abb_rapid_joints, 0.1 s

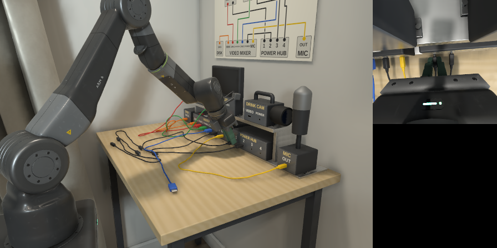R joints -30 47 80 -20 29 37, 670 234 37, 45 7 -89, 14 -99 0, 11. Torso joints 369. Base. Camera 207 -629 375, 30 91 -27, 95 -32 -3
MoveAbsJ [-29.5,47.4,80.0,-19.8,28.8,36.9], vmax, fine, tool0;
g_MoveTo 10.8;
Set_torso [369.4];
Set_base [0.0,0.0,0.0];

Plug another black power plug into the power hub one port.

MoveAbsJ [-29.2,48.4,78.8,-21.0,28.0,37.6], vmax, fine, tool0;
g_MoveTo 0.0;
Set_base [0.0,0.1,0.0];
